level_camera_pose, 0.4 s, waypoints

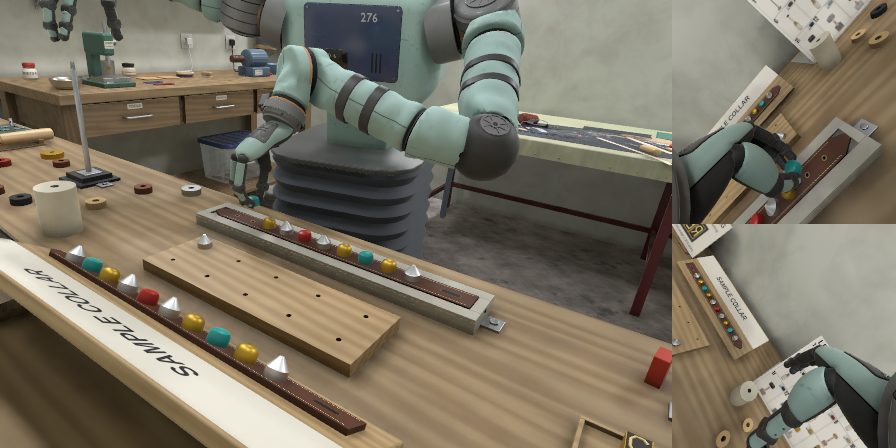R -345 23 702, 0 100 0, -34 0 -94, 81, tips 13 -10 103, 18 89 104, 3 90 105. L -112 238 654, 0 100 0, 57 0 82, 13, tips 13 -26 104, 21 -51 106, 5 -51 106. Camera 299, 2 39 92, 100 -6 0
R414506426500600500466500406081t500500500i500500500m500500500 L472559414500600500557500582013t500500500i500500500m500500500

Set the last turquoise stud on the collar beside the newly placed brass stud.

L472560414500600500557500582000t502487496i498507498m500506498
